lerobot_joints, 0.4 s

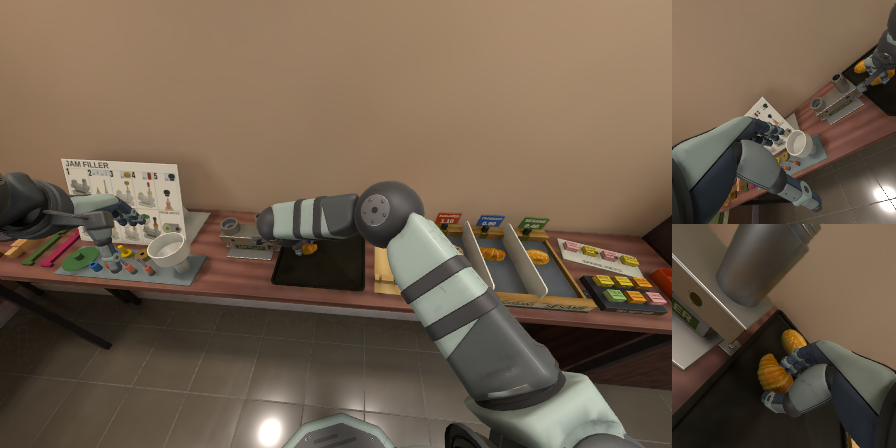R joints 109 -10 48 69 62 3 13, 601 -24 18, 0 0 -100, 92 -39 0, 30, tips 13 18 104, 17 60 105, 3 60 105, -11 58 102. L joints 158 50 56 117 74 -13 -28, 458 252 280, 0 1 -100, -100 0 0, 81, tips 13 10 103, 18 -89 104, 3 -90 105, -11 -90 102. Torso joints 596. Base. Camera 133 -17 581, 68 -16 -71, -23 -97 0
{"right_j1.pos": 109.1, "right_j2.pos": -9.7, "right_j3.pos": 47.6, "right_j4.pos": 69.1, "right_j5.pos": 61.6, "right_j6.pos": 3.2, "right_j7.pos": 13.4, "right_grip.pos": 37, "right_thumb_x.pos": 13.1, "right_thumb_y.pos": 18.0, "right_thumb_z.pos": 104.3, "right_index_x.pos": 17.3, "right_index_y.pos": 60.2, "right_index_z.pos": 105.3, "right_middle_x.pos": 3.4, "right_middle_y.pos": 60.4, "right_middle_z.pos": 105.3, "right_ring_x.pos": -10.6, "right_ring_y.pos": 57.7, "right_ring_z.pos": 102.1, "left_j1.pos": 158.3, "left_j2.pos": 49.8, "left_j3.pos": 56.5, "left_j4.pos": 116.5, "left_j5.pos": 73.8, "left_j6.pos": -13.4, "left_j7.pos": -27.5, "left_grip.pos": 100, "left_thumb_x.pos": 12.6, "left_thumb_y.pos": 10.3, "left_thumb_z.pos": 103.3, "left_index_x.pos": 17.7, "left_index_y.pos": -89.0, "left_index_z.pos": 104.3, "left_middle_x.pos": 3.4, "left_middle_y.pos": -89.5, "left_middle_z.pos": 105.3, "left_ring_x.pos": -10.5, "left_ring_y.pos": -90.1, "left_ring_z.pos": 102.1, "t1.pos": 596.1, "forward.pos": 0.0, "left.pos": 0.0, "turn_left.pos": 0.0}

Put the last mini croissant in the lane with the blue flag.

{"right_j1.pos": 110.4, "right_j2.pos": -8.6, "right_j3.pos": 49.7, "right_j4.pos": 69.8, "right_j5.pos": 63.3, "right_j6.pos": 3.3, "right_j7.pos": 12.3, "right_grip.pos": 31, "right_thumb_x.pos": 12.9, "right_thumb_y.pos": 20.6, "right_thumb_z.pos": 103.8, "right_index_x.pos": 17.3, "right_index_y.pos": 58.2, "right_index_z.pos": 105.3, "right_middle_x.pos": 3.4, "right_middle_y.pos": 59.6, "right_middle_z.pos": 105.3, "right_ring_x.pos": -10.6, "right_ring_y.pos": 54.9, "right_ring_z.pos": 102.0, "left_j1.pos": 158.4, "left_j2.pos": 49.7, "left_j3.pos": 56.5, "left_j4.pos": 116.4, "left_j5.pos": 73.9, "left_j6.pos": -13.5, "left_j7.pos": -27.6, "left_grip.pos": 100, "left_thumb_x.pos": 12.6, "left_thumb_y.pos": 10.3, "left_thumb_z.pos": 103.3, "left_index_x.pos": 17.7, "left_index_y.pos": -89.0, "left_index_z.pos": 104.3, "left_middle_x.pos": 3.4, "left_middle_y.pos": -89.5, "left_middle_z.pos": 105.3, "left_ring_x.pos": -10.5, "left_ring_y.pos": -90.1, "left_ring_z.pos": 102.1, "t1.pos": 595.1, "forward.pos": 0.0, "left.pos": 0.0, "turn_left.pos": 0.0}
